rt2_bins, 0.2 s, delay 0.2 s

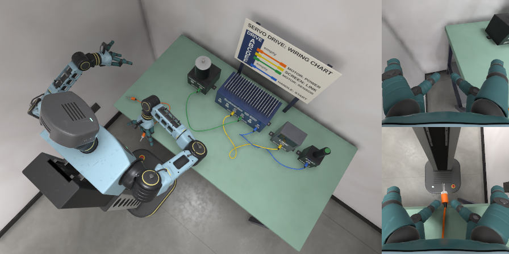R 233 30 23, -51 1 -86, 2 100 0, 112, tips 19 -86 120, 19 86 120, -19 18 131, -19 -18 131. L 473 368 144, 83 -17 -53, -20 -98 0, 112, tips 19 86 120, 19 -86 120, -19 -18 131, -19 18 131. Base. Camera 128 -391 1187, 24 20 -95, 63 -78 0

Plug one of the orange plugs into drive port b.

0 128 128 127 128 128 128 0 128 128 128 128 128 128 128 128 128 128 128 128 128 128 128 128 128 128 0 128 128 128 128 128 128 128 128 128 128 128 128 128 128 128
